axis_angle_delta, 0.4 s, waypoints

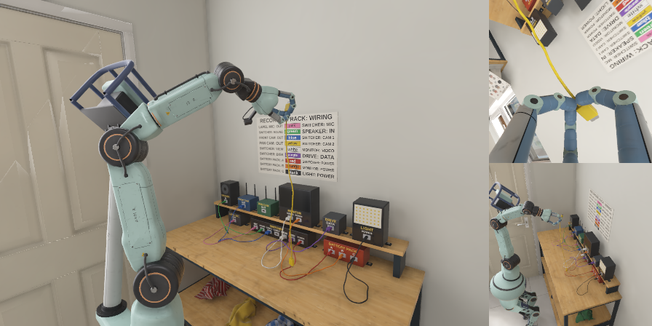R 394 -161 655, 87 -23 -43, 49 30 82, 5, tips 0 1 132, 15 8 132, -11 6 132. Base. Camera -325 -626 628, 72 68 -15, 68 -73 -5

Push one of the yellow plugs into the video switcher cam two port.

position: 0.0 0.0 0.0; gripper: 0.0; thumb: 0.0 0.2 -0.1; index: -0.4 -0.2 -0.2; middle: 0.4 -0.2 -0.2
